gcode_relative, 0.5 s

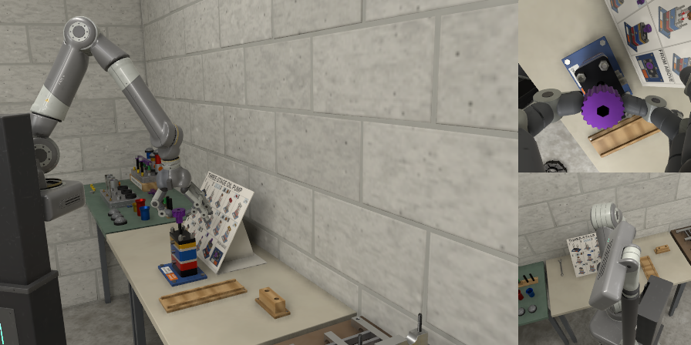R 246 -378 197, 17 -1 -98, 22 -98 5, 37, tips 0 -33 158, 30 94 176, 0 27 160, -30 94 176. Base. Camera -1094 -1044 645, 94 27 -21, 27 -96 -3

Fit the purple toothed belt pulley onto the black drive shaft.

G91 G1 X-0.6 Y0.6 Z-34.8 A0.0 B0.0 C0.0 S21.8
